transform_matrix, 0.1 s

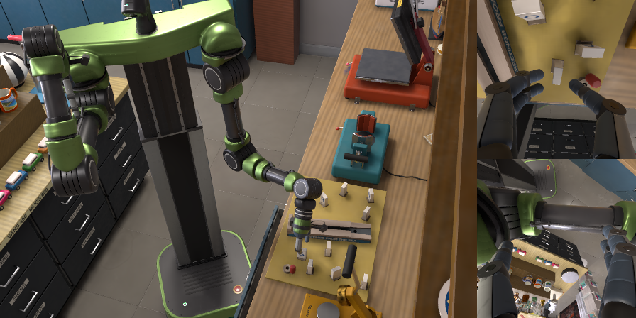R 230 -251 1617, 0 0 -100, 100 0 0, 126, tips 0 -75 146, 12 74 147, -12 74 147. L 456 353 952, 0 0 -100, 82 -57 0, 37, tips 0 27 145, 12 -26 146, -12 -26 146. Base. Camera 1437 -13 2437, -70 12 -70, 26 96 -8
right matrix: 0.000 1.000 -0.002 0.230 1.000 0.000 0.000 -0.251 0.000 -0.002 -1.000 1.617; gripper: 0.126; thumb: 0.000 -0.075 0.146; index: 0.012 0.074 0.147; middle: -0.012 0.074 0.147
left matrix: 0.570 0.821 0.000 0.456 0.821 -0.570 -0.005 0.353 -0.004 0.002 -1.000 0.952; gripper: 0.037; thumb: 0.000 0.027 0.145; index: 0.012 -0.026 0.146; middle: -0.012 -0.026 0.146
base: 0.000 0.000 0.000

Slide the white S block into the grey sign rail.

right matrix: 0.000 1.000 -0.002 0.230 1.000 0.000 0.001 -0.251 0.001 -0.002 -1.000 1.617
left matrix: 0.592 0.806 0.004 0.458 0.806 -0.592 0.002 0.353 0.004 0.002 -1.000 0.932; gripper: 0.029; thumb: 0.000 0.022 0.145; index: 0.012 -0.022 0.146; middle: -0.012 -0.023 0.146
